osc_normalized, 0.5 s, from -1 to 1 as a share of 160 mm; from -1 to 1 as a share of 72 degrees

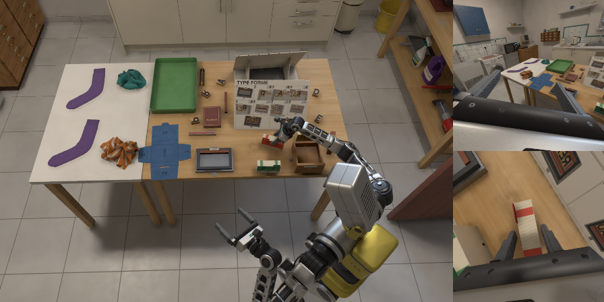R 641 -230 79, 41 22 -88, 48 -88 1, 50. L 368 364 448, 100 1 -7, -2 -94 -33, 110. Base. Camera 42 670 1651, 39 -35 -85, -67 -74 0

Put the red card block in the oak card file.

[0.010, 0.002, -0.029, 0.003, 0.002, -0.001, 0.82, 0.000, 0.000, 0.000, 0.000, 0.000, 0.000, -1.00, 0.000, 0.000, 0.000]
